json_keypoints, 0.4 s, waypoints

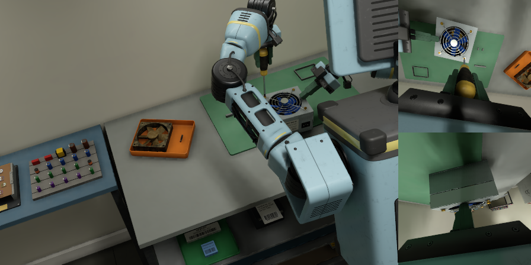R 554 22 113, 2 81 -59, -100 2 0, 0. L 608 150 266, 0 -1 -100, 3 100 -1, 31. Base. Camera -572 575 1235, 69 -10 -71, -26 -96 -13
{"right": {"points": [551.5, -74.5, 183.7, 563.8, 21.9, 112.6, 543.8, 22.4, 112.6]}, "left": {"points": [607.6, 150.5, 385.8, 608.2, 174.9, 265.6, 606.8, 124.3, 266.0]}, "base": [0.0, 0.0, 0.000]}

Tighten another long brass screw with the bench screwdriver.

{"right": {"points": [551.6, -74.0, 177.5, 563.3, 21.3, 104.8, 543.3, 21.8, 104.9]}, "left": {"points": [609.3, 146.8, 388.0, 603.1, 153.6, 268.0, 616.4, 138.7, 268.1]}, "base": [-0.1, 0.1, 0.000]}
